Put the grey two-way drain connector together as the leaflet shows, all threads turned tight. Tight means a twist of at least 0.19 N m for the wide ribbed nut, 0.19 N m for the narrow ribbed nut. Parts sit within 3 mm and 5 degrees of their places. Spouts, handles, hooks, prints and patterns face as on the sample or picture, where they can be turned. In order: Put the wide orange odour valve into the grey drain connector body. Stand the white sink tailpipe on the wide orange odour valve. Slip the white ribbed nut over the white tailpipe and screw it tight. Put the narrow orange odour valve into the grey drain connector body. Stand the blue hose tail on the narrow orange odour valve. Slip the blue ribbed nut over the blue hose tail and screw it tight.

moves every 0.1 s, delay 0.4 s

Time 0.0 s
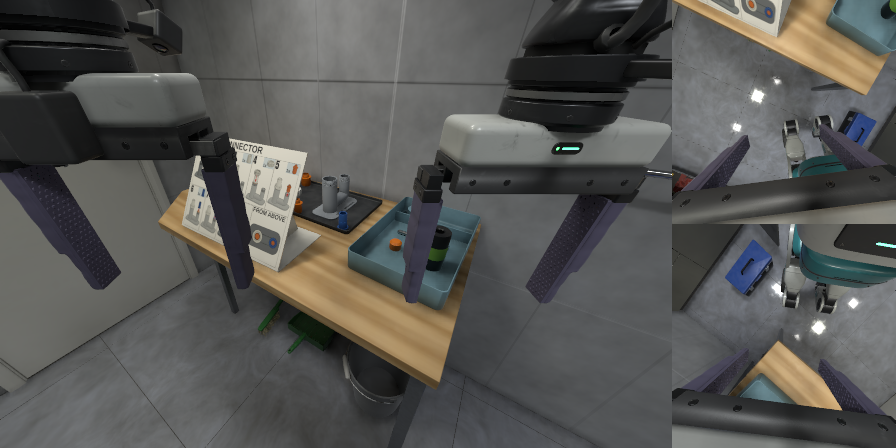C532 R538551295500600500400500501128e606497266 L461544294500600500600500499128e395489259

hold
R500498500 L500498500
R500493500e500493500 L500493500e500493500
R500486500e500485500 L500486500e500485500
R500481500e500480500 L500481500e500480500
R500477500e499479500 L500477500e501479500
R500475500e499479500 L500475500e501479500
R500477500e500479500 L500478500e500480500
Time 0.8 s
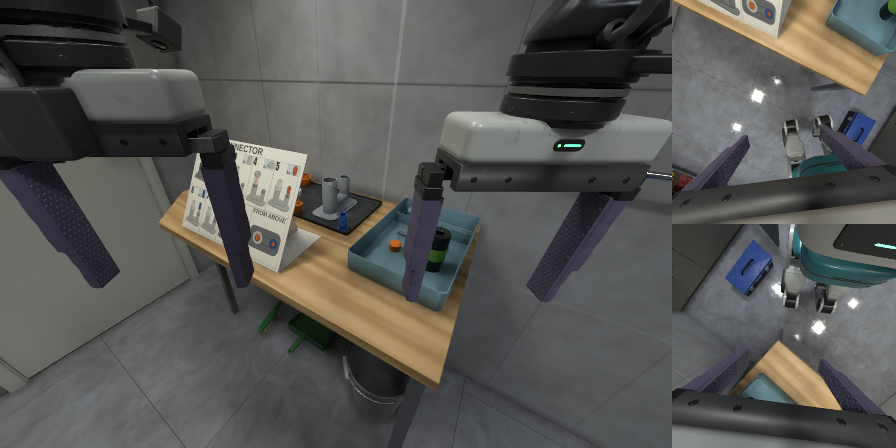C532 R538550295500600500400500501128e606497266 L461543294500600500600500499128e395489259

R500480500e500480500 L500480500e500480500
R500481500e500480500 L500481500e500480500
R500481500e500480500 L500480500e500480500
R500480500e500480500 L500479500e500480500
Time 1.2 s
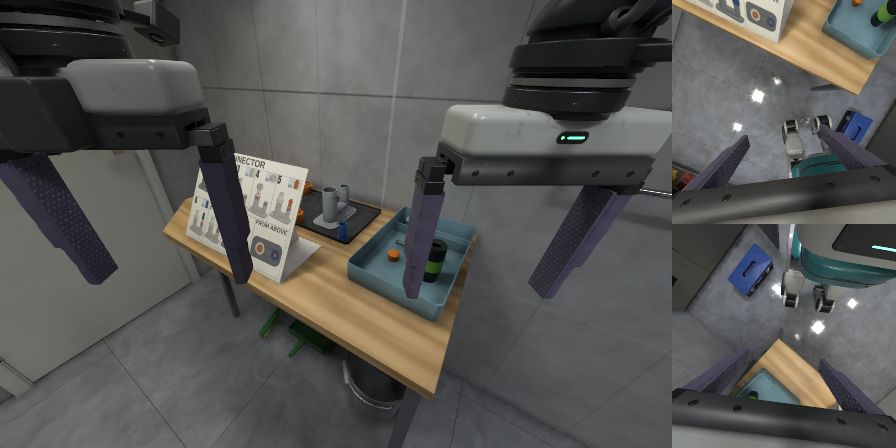C532 R538549295500600500400500501128e606496266 L461542294500600500600500499128e395489259

R500481500e500480500 L500480500e500480500
R500481500e500480500 L500481500e500480500
R500480500e500480500 L500481500e500480500
R500480500e500480500 L500480500e500480500
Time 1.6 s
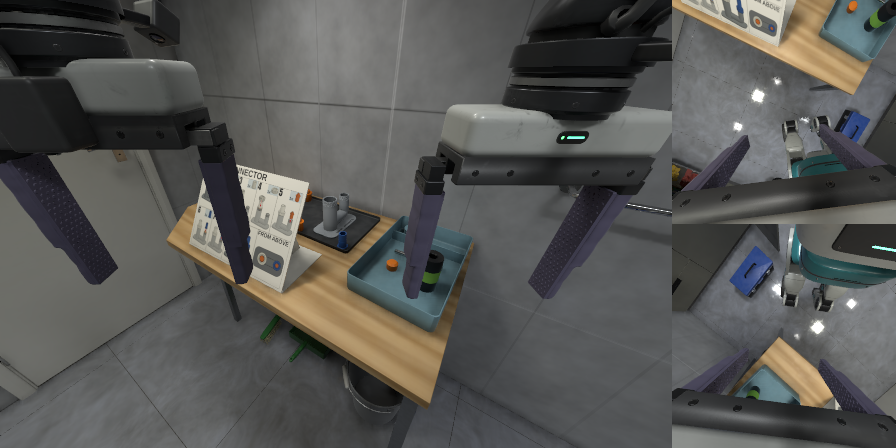C532 R538549295500600500400500501128e606496266 L461542294500600500600500499128e395489259

R500483500e501481500 L500483500e499481500
R500488500e501484501 L500488500e499483501
Re501492501 L500495500
hold
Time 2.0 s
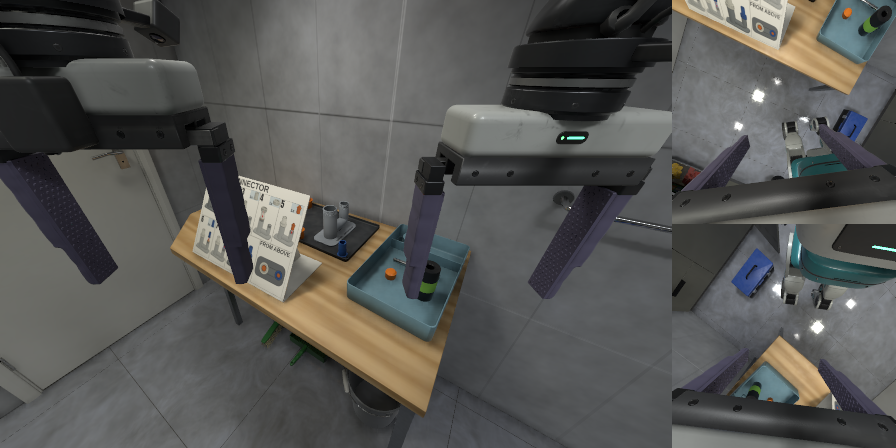C532 R538549295500600500400500501128e606496266 L461542294500600500600500499128e395489259

R500500500
hold
hold
hold
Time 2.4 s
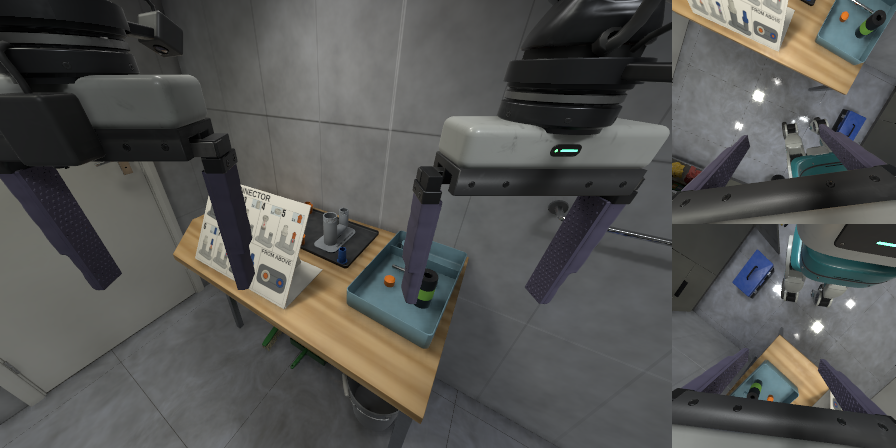C532 R538551295500600500400500501128e606497266 L461544294500600500600500499128e395489259

B501500505
B502500514
B504500526
L499500500 B506500537
B508500546
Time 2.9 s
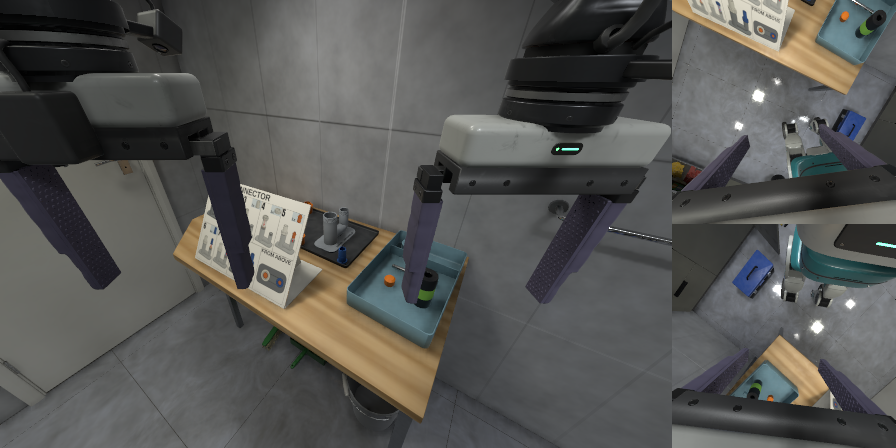C532 R538551295500600500400500501128e606497267 L461544294500600500600500499128e395489259

R499500501 L499500500 B510501554
B511501561
B511501568
B512501573
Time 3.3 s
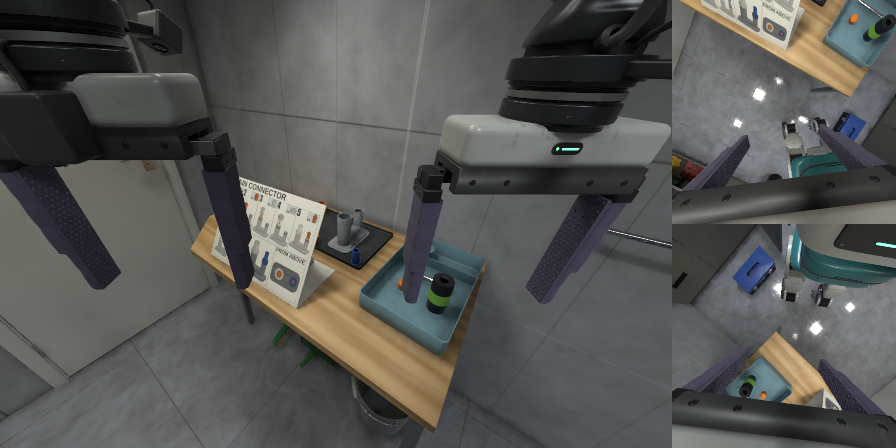C532 R538551295500600500400500501128e605497269 L461544294500600500600500499128e394489257

B512501575
B513501576
B513501577
B512500575
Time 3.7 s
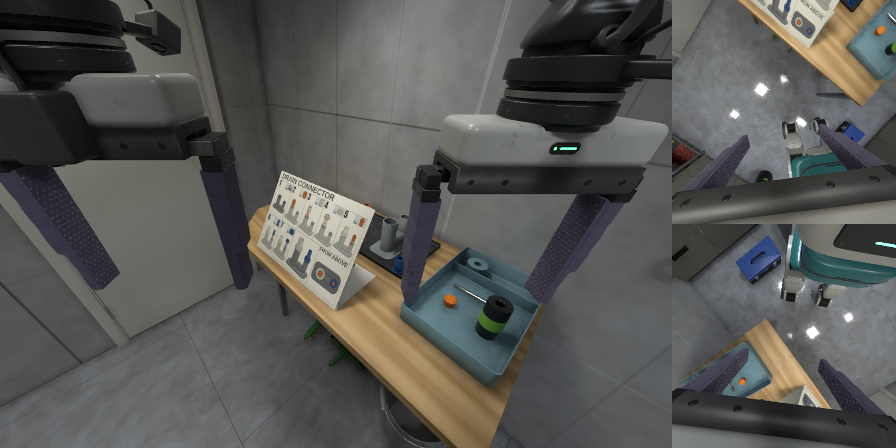C532 R538551295500600500400500501128e604497270 L460544294500600500600500499128e393489256

B512500571
B511501566
L500500500 B510501560
B509501552
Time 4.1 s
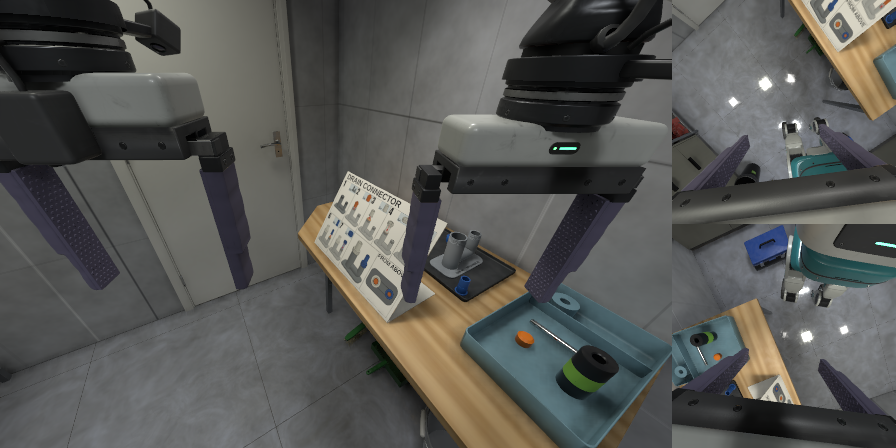C532 R538551295500600500400500501128e604497270 L460544294500600500600500499128e394489256

B507500543
B505500533
B504500523
L501500500 B502500512
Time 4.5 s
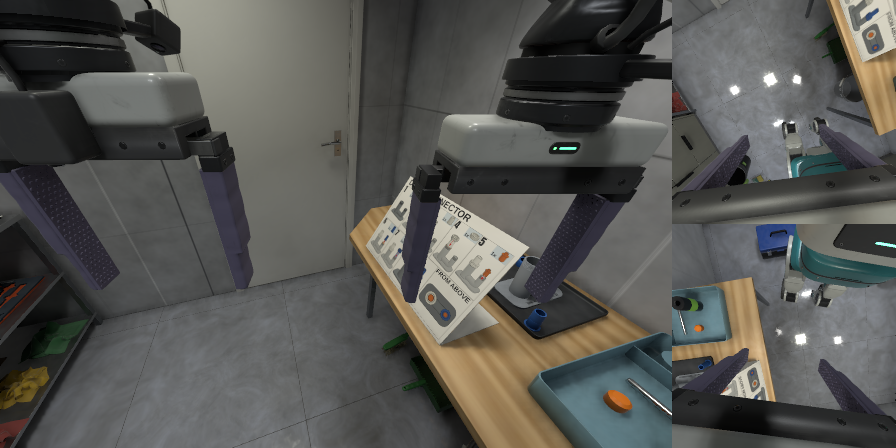C532 R538551295500600500400500501128e605497269 L460544294500600500600500499128e394489257

R501500500 B503500503
B508500499
B518500499
B528500500
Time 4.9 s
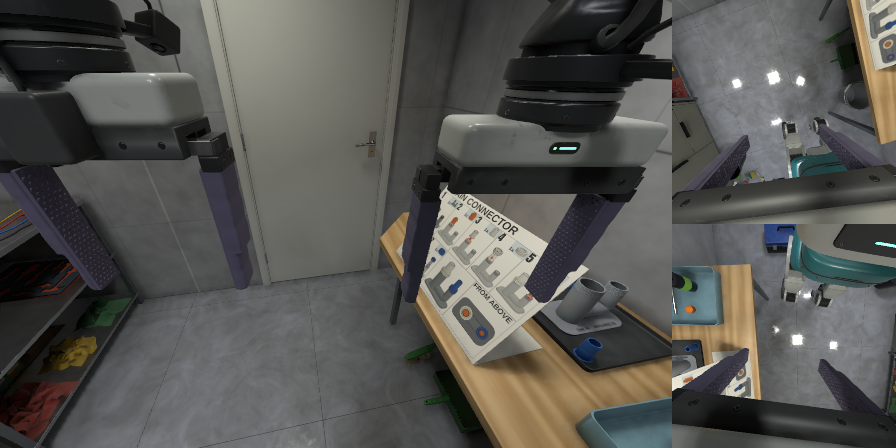C532 R538551295500600500400500501128e606497267 L460544294500600500600500499128e395489259

B536500501
B544500501
R500500500 B551500500
B556500500
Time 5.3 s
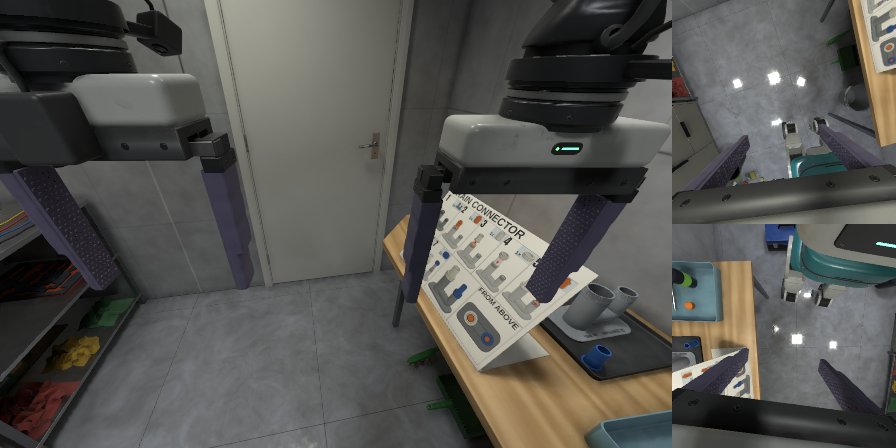C532 R538550295500600501400500501128e606497269 L461544294500600500600500499128e395489261

B561500500
B564500501
B566500501
B567500500
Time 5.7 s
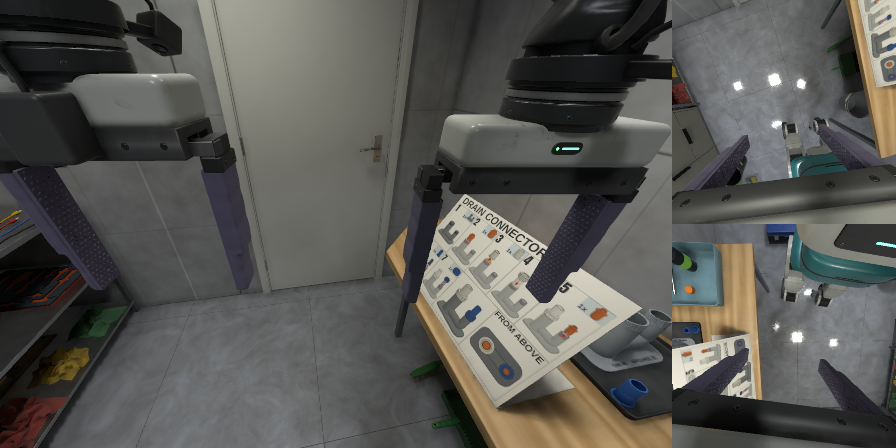C532 R538550295500600500400500501128e606497270 L461544294500600500600500499128e395489262

B567500500
B565500500
B561500500
B557500500
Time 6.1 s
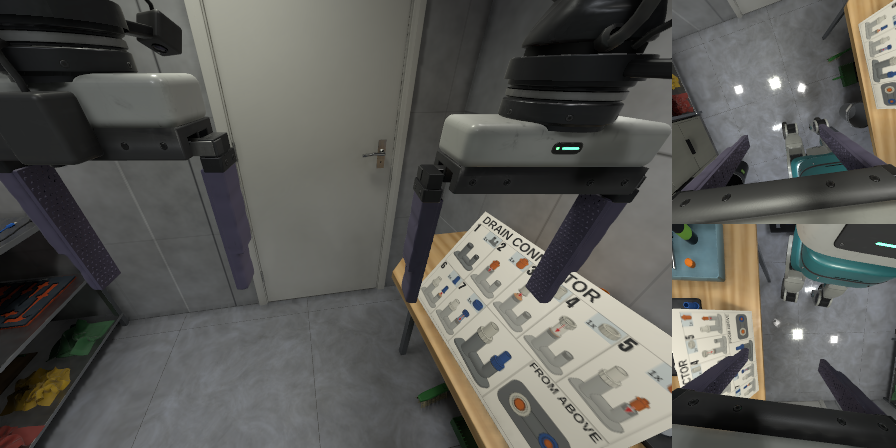C532 R538550295500600500400500501128e606497270 L461544294500600500600500499128e395489263

B552500501
B545500501
B537500500
B529500500
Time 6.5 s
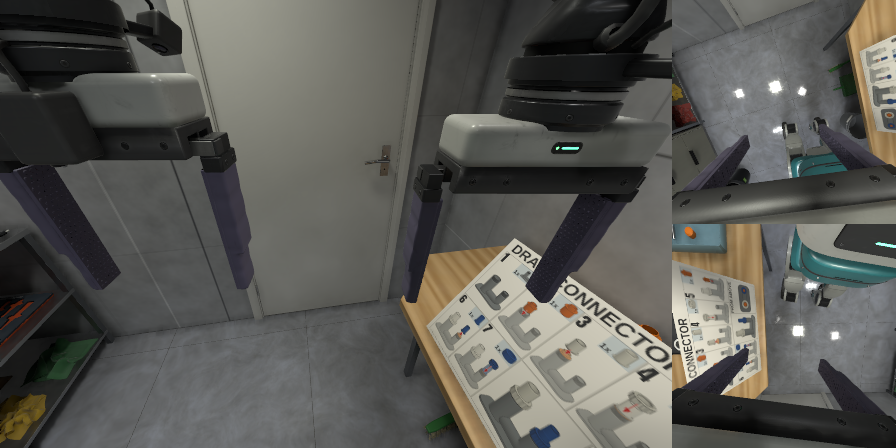C532 R538551295500600500400500501128e606497269 L461544294500600500600500499128e395489262

B520500500
B511500500
hold
hold
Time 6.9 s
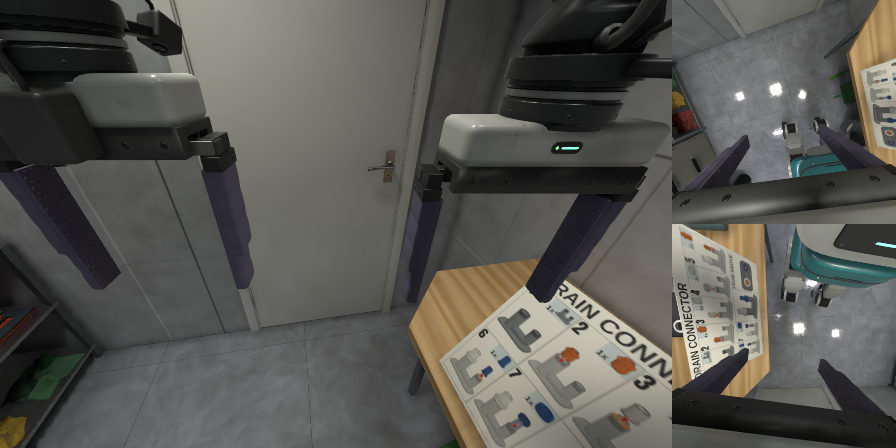C532 R538551295500600500400500501128e606497267 L461544294500600500600500499128e395489260

hold
hold
L500500501
hold
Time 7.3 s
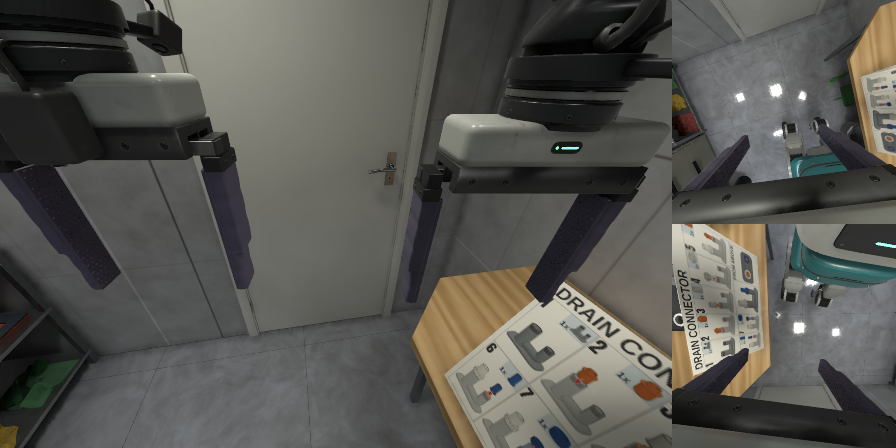C532 R538550295500600500400500501128e606497266 L461544294500600500600500499128e395489259

hold
hold
B500500499
B500500495
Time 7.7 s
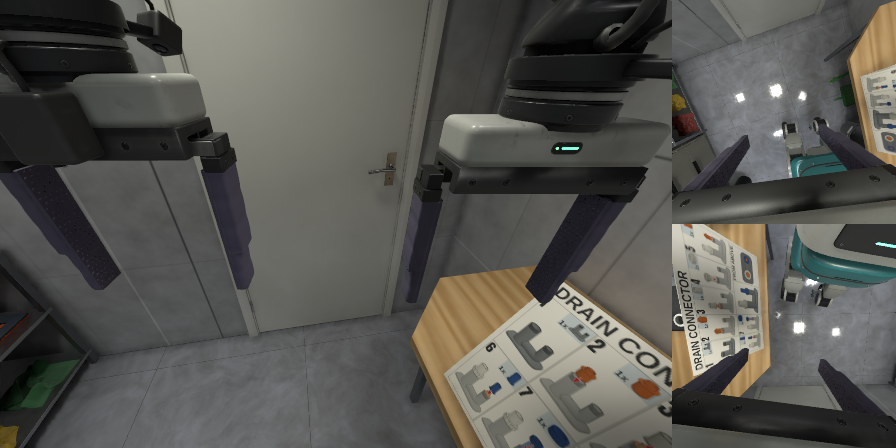C532 R538550295500600500400500501128e606497266 L461544294500600500600500499128e395489259

B501500490
B502500484
B502500478
B502500472
B503500467
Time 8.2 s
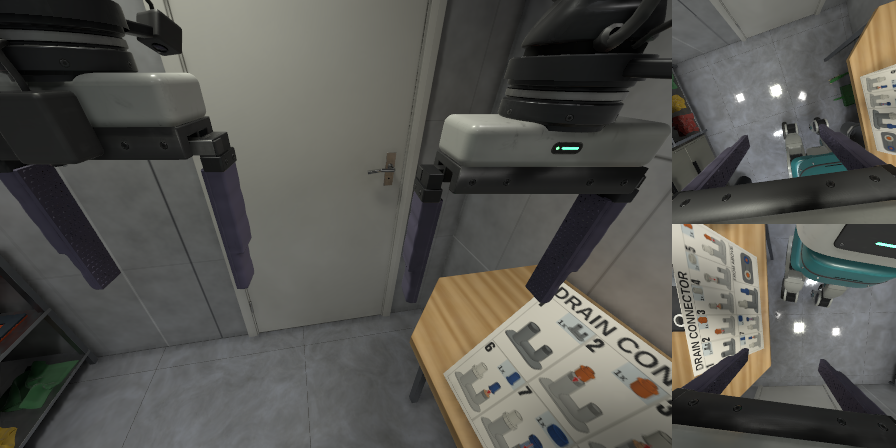C532 R538550295500600500400500501128e606497266 L461544294500600500600500499128e395489260

L501500500 B503500462
R501500500 B503500457
B504500451
B505500447
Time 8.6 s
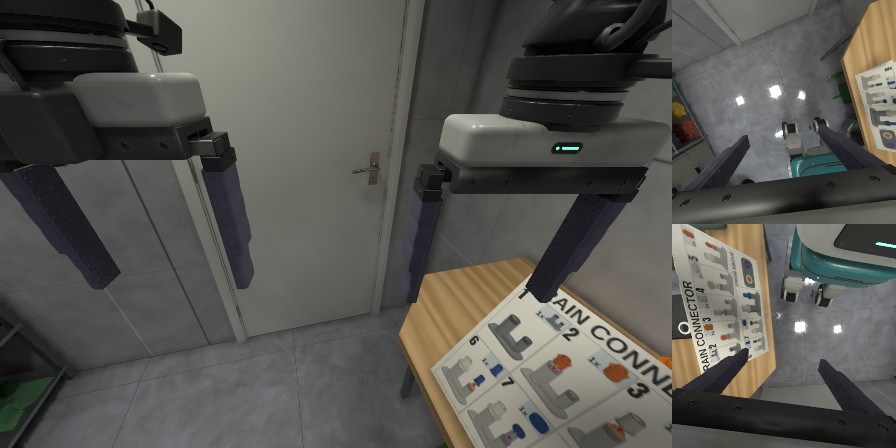C532 R538550295500600500400500501128e607497265 L461544294500600500600500499128e396489261

B505499443
B505499439
B506500435
B506500431
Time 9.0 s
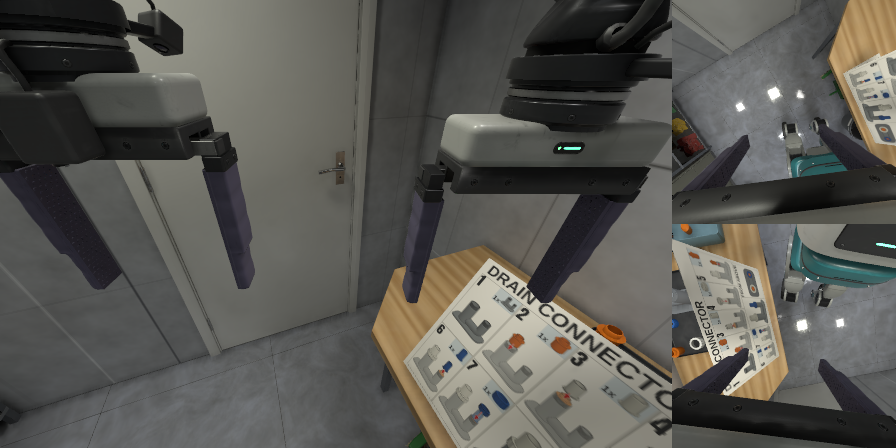C532 R538550295500600500400500501128e607497264 L461544294500600500600500499128e396489262

L500500501 B506500428
B506499426
B506499423
B507500421
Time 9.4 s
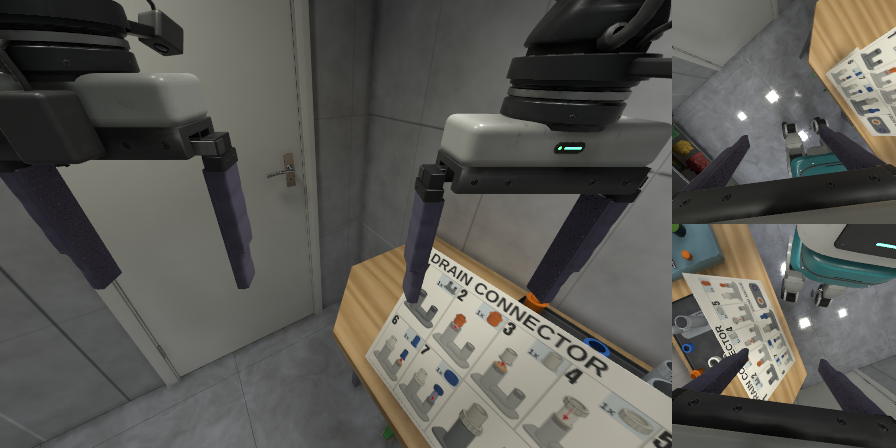C532 R538550295500600500400500501128e608497263 L461544294500600500600500499128e397489262

B507500419
R500500500 B507499418
B507499418
B507500417
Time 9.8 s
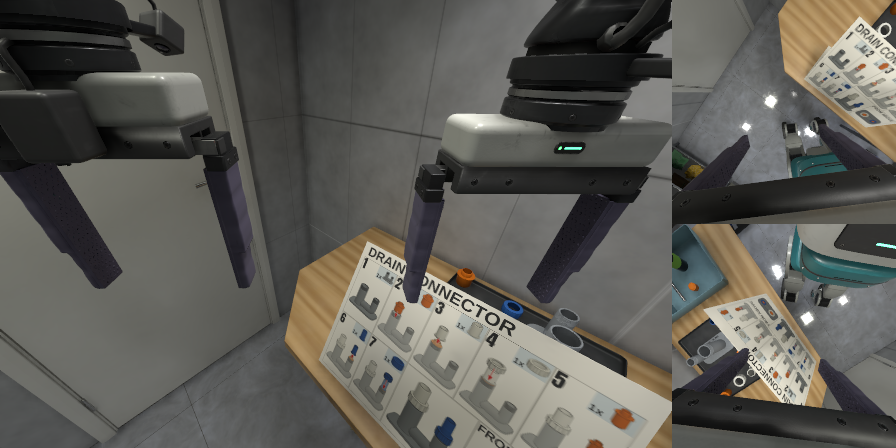C532 R538550295500600500400500501128e608497263 L461544294500600500600500499128e397489263

B507500416
B507499417
B507499418
B507499419
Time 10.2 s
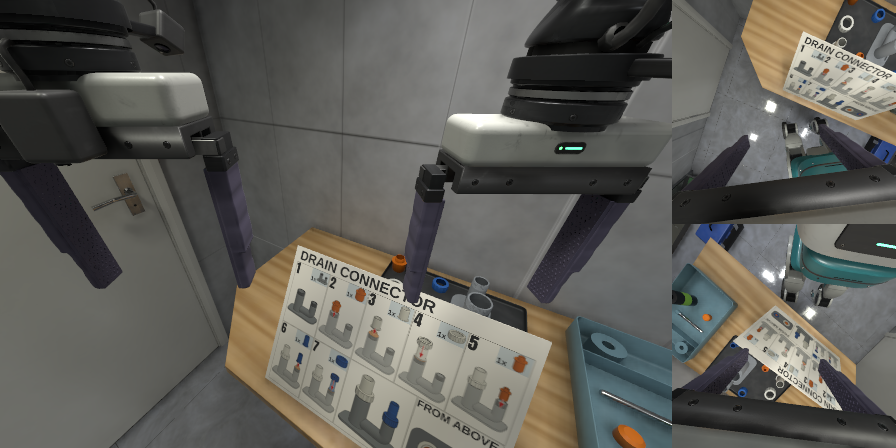C532 R538550295500600500400500501128e608497263 L461544294500600500600500499128e397489263

B507500420
B506500422
B506500425
B506499427
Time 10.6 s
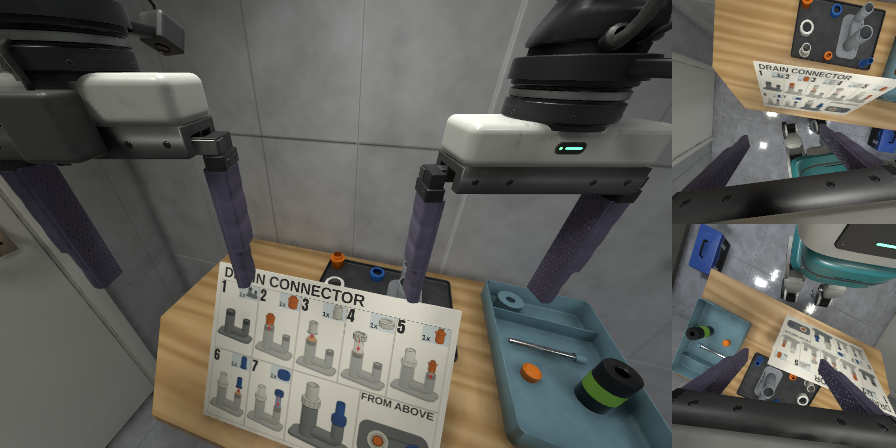C532 R538550295500600500400500501128e608497263 L461544294500600500600500499128e397489263

B506499430
B506500433
B506500437
B505500441
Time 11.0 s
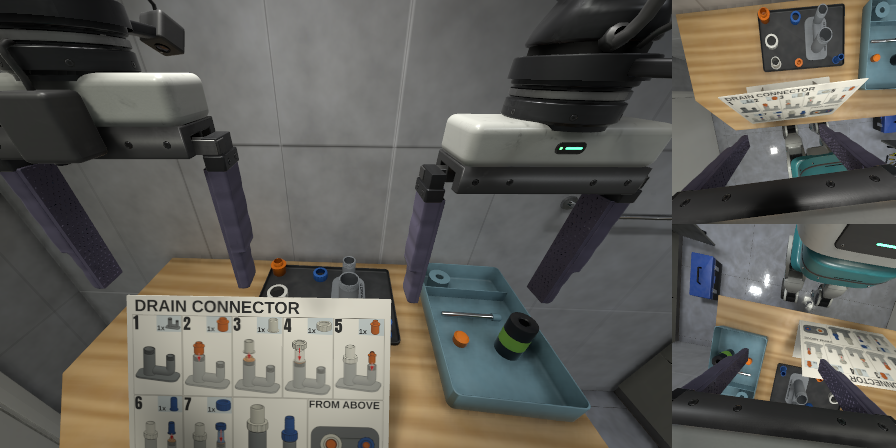C532 R538550295500600500400500501128e608497263 L461544294500600500600500499128e397489263

B504500446
L500500499 B504500450
R499500500 B504499455
B504500460
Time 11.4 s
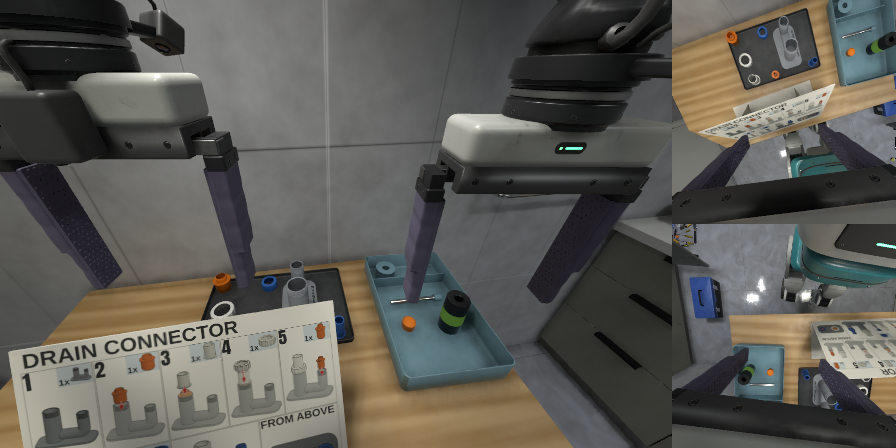C532 R538550295500600500400500501128e608497264 L461544294500600500600500499128e397489262

B503500465
L499500500 B502500470
B502500475
B502500481
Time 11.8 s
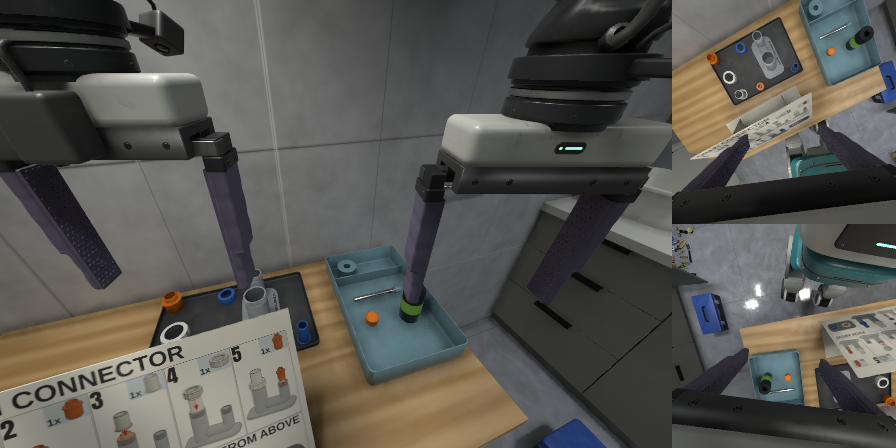C532 R538550295500600500400500501128e607497265 L461544294500600500600500499128e396489261

B501500487
R499500500 L499500500 B500500493
hold
hold
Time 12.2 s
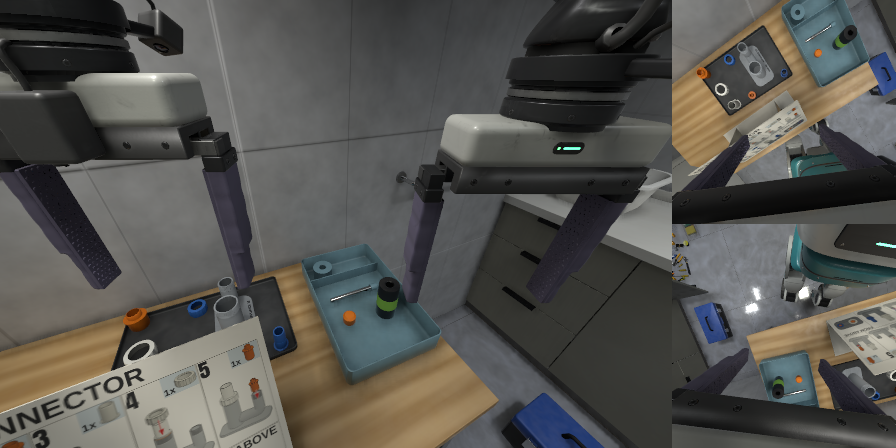C532 R538550295500600500400500501128e606497266 L461544294500600500600500499128e395489260

hold
hold
hold
L496504502500499500460
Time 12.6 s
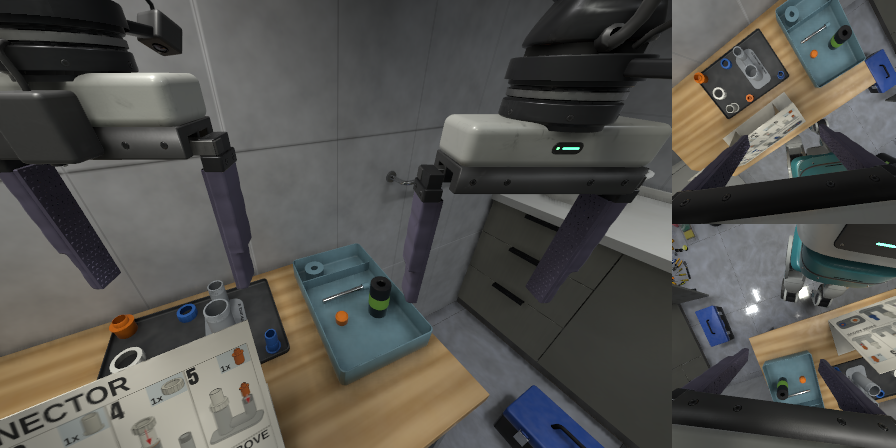C532 R538550295500600500400500501128e606497266 L461544294500600500600500499128e395489259

L490509506500497500460
L480516511500495500460
L472523515500495500500
L467528517500495500460
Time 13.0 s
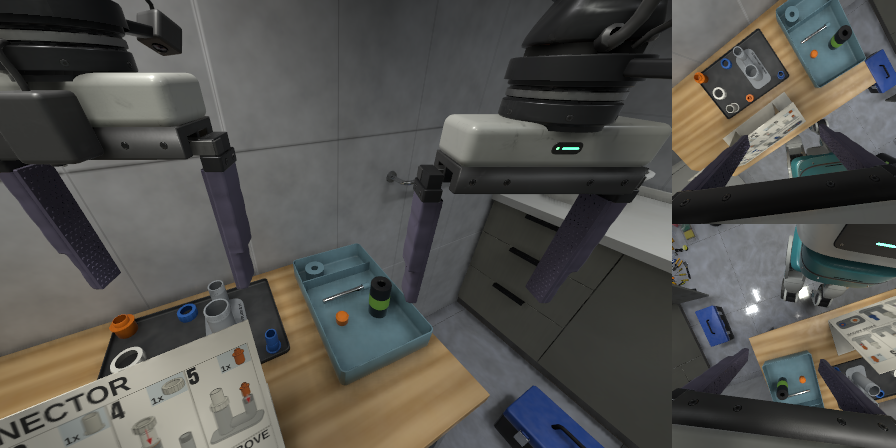C532 R538550295500600500400500501128e606497266 L460544294500600500600500500128e394490259

L465531519500494500460e480521496
L464531520500494500471e482520495
L463531520500495501500e483520495
L463531520501495501500
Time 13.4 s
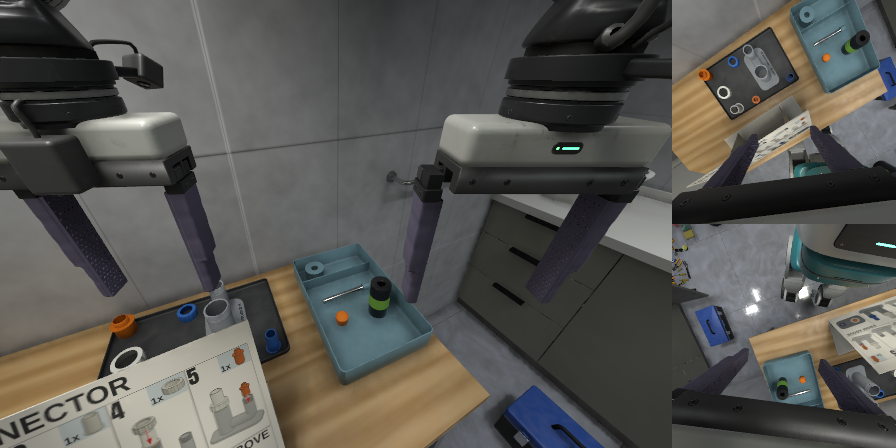C532 R538550295500600500400500501128e606497266 L449554301500600500600500508076e387497259

L463531521501494500500
L463531520500494500500
L463531520500495501500
L464531521501495501500
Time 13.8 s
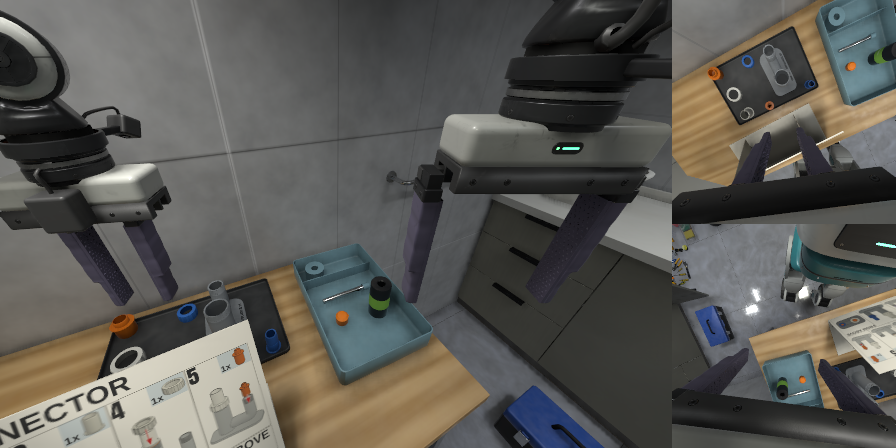C532 R538550295500600500400500501128e606497266 L432568310500600500599500516047e379507257

L464531520501494501500
L463531520501494500500
L463531520500495500500
L463531520500495501500e498520507
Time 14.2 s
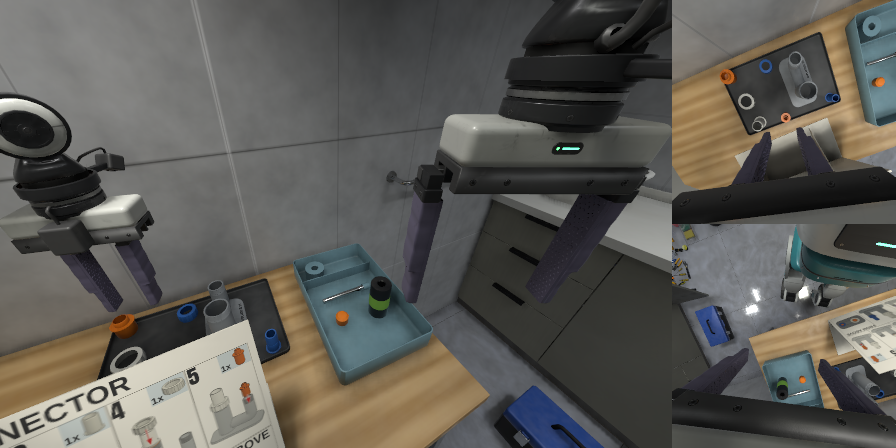C532 R538551295500600500400500501128e606497266 L416582319501600500597500525047e375516256

L464531521501494501500
L463531521501494500500
L463530521501495500500
L464531521501495501500
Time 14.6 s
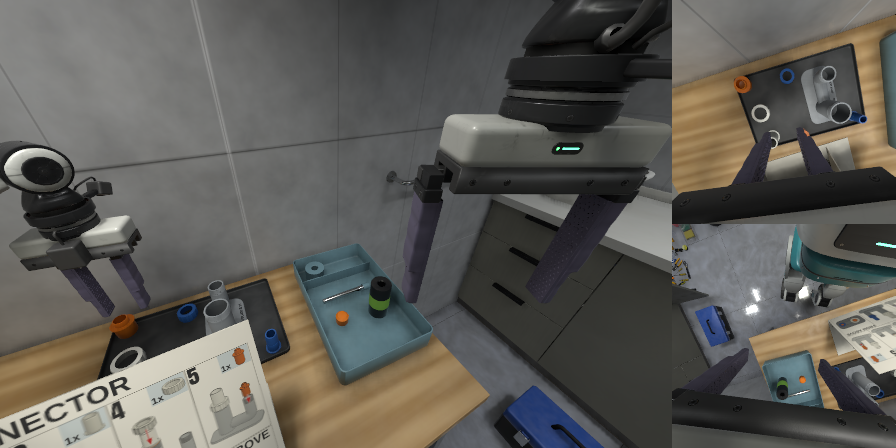C532 R538550295500600500400500501128e606497266 L399596328500600499594500533047e373523258

L465530521501494501500
L467528520501494501500
L471525518501495500500
L480518513501496500500
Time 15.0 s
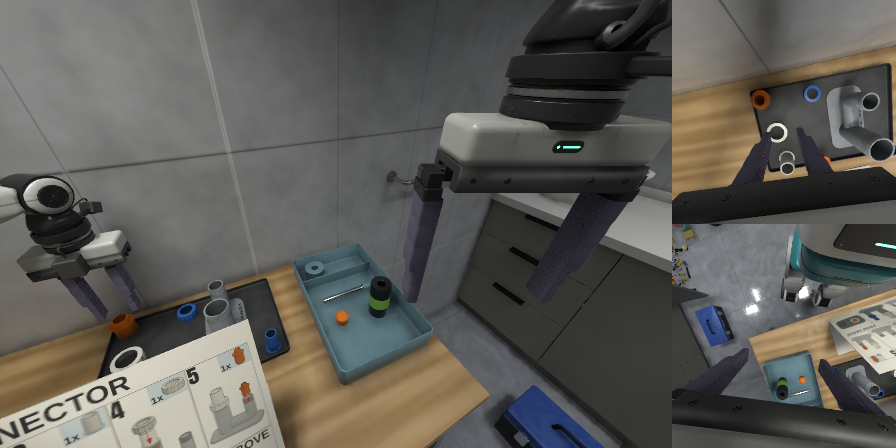C532 R538550295500600500400500501128e606497266 L383610337500600499591500541047e375530264

L489510508501496501500
L496504505
L499501502
hold
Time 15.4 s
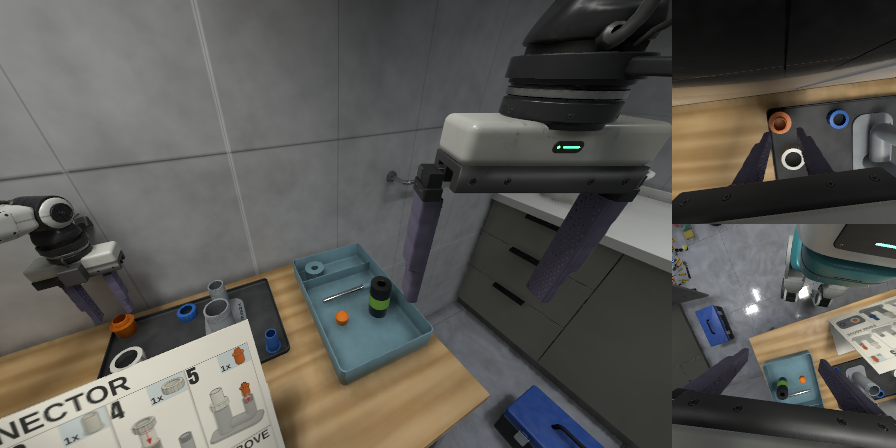C532 R538550295500600500400500501128e606497266 L370621344501600499588500548047e380536272

hold
L500506500
L500514500
L500517500e503506505
L501515500e503503503
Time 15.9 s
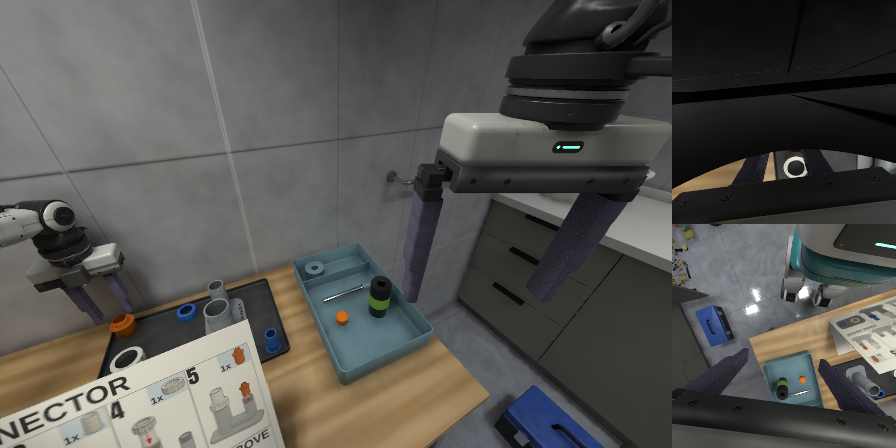C532 R538550295500600500400500501128e606497266 L369622345500600500587500550047e381537273

L501508500
hold
L500500500
hold
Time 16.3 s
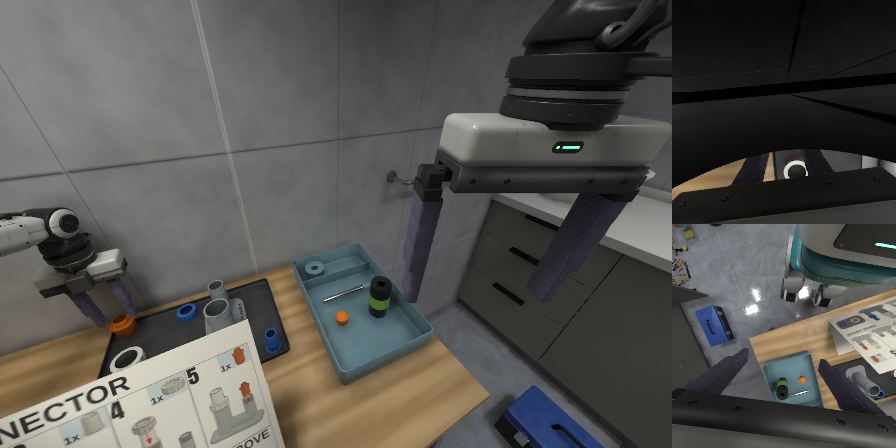C532 R538550295500600500400500501128e606497266 L369628345500600500587500550047e382540274

R500500500500500500460 L500500500500500500480
R500500500500500500460
R500500500500500500460
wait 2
R500500500500500500464
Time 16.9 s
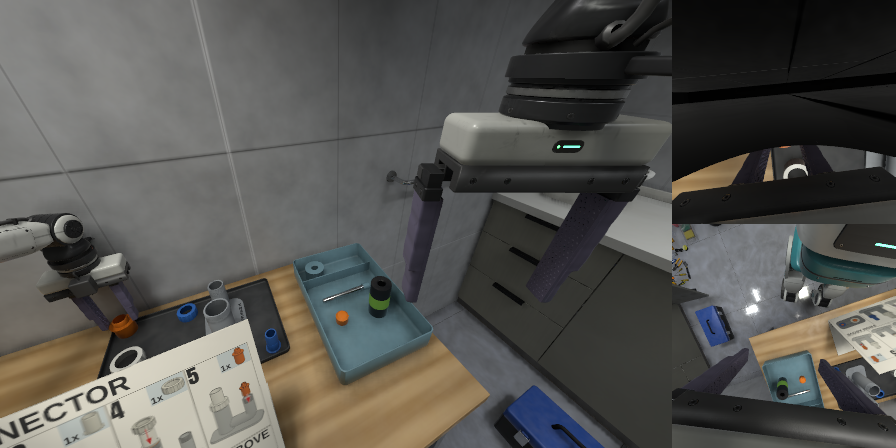C532 R538550295500600500400500501128e606497266 L369629345500600500587500550047e382540274

hold
hold
hold
R497502501498503503500 L500498500
